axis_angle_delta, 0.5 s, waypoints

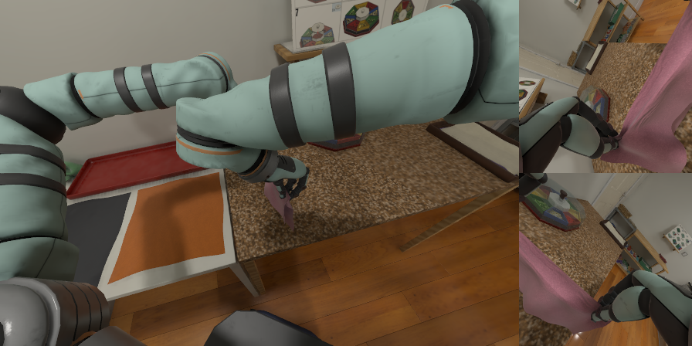R 396 69 982, 0 0 -100, 54 -84 0, 0, tips 13 32 106, 18 42 105, 5 43 107. L 559 177 979, 21 13 -97, -54 84 0, 0, tips 11 -32 104, 18 -40 105, 4 -41 106. Base. Head 20 36. Camera 200 32 1268, 60 28 -75, 33 -94 -8

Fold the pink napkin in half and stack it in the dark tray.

right position: 0.0 0.0 0.0; thumb: 0.3 2.8 -1.1; index: -0.2 -1.7 -0.8; middle: -0.1 -1.2 -0.6
left position: 0.0 0.1 0.0; rotation: 0.52 -0.43 -0.74 0.1; thumb: 0.3 -2.1 -0.8; index: -0.2 1.4 -0.6; middle: 0.0 0.9 -0.5
base: 1.4 -2.2 0.0
